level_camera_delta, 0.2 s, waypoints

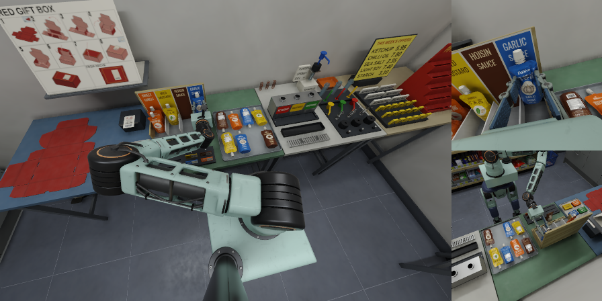R -146 591 632, -20 22 95, 98 0 21, 37. Base. Camera 757, 0 87 50, 100 0 0

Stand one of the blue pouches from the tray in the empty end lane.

R498538502500500500499 B500500500
